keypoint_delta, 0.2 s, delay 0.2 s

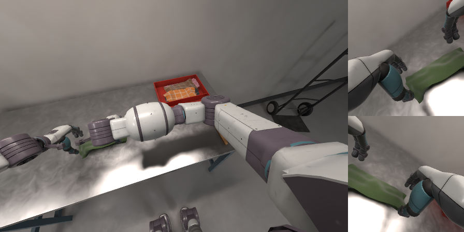R -300 603 317, -1 100 2, -25 -2 97, 73, tips 21 11 153, 30 105 155, 6 105 155. L -505 605 261, 0 100 1, 26 1 -97, 75, tips 21 -10 153, 30 -105 155, 5 -106 155. Base. Head -14 54. Camera 674, 0 81 58, 100 0 0

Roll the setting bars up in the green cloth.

R501505500502500494499500506t500495500i500504500m500504500 L500504501501500496499500505t500503500i500497500m500496500 B500500500 E501500
